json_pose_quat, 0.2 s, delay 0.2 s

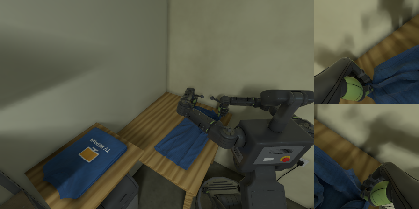R 492 45 861, -7 14 -99, 77 -62 -14, 0, tips 13 38 125, 21 51 126, 2 52 126, -13 47 121, -28 49 109. L 635 235 861, -6 3 -100, -81 58 7, 0, tips 15 -39 125, 21 -53 126, 3 -49 126, -13 -47 121, -28 -49 109. Base. Camera -490 596 1745, 80 -1 -60, -3 -100 -2
{"right": {"position": [0.492, 0.045, 0.861], "rotation": [0.077, -0.900, -0.429, 0.003], "gripper": 0.000, "thumb": [0.013, 0.038, 0.125], "index": [0.021, 0.051, 0.126], "middle": [0.002, 0.052, 0.126], "ring": [-0.013, 0.047, 0.121], "little": [-0.028, 0.049, 0.109]}, "left": {"position": [0.635, 0.235, 0.861], "rotation": [0.020, 0.458, -0.888, -0.029], "gripper": 0.000, "thumb": [0.015, -0.039, 0.125], "index": [0.021, -0.053, 0.126], "middle": [0.003, -0.049, 0.126], "ring": [-0.013, -0.047, 0.121], "little": [-0.028, -0.049, 0.109]}, "base": [0.000, 0.000, 0.000]}

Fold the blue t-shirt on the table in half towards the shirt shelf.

{"right": {"position": [0.489, 0.048, 0.869], "rotation": [0.086, -0.896, -0.436, 0.003], "thumb": [0.018, 0.069, 0.110], "index": [0.019, 0.033, 0.117], "middle": [0.005, 0.041, 0.121]}, "left": {"position": [0.633, 0.238, 0.869], "rotation": [0.021, 0.458, -0.888, -0.030], "thumb": [0.019, -0.069, 0.109], "index": [0.019, -0.033, 0.117], "middle": [0.005, -0.040, 0.121]}}
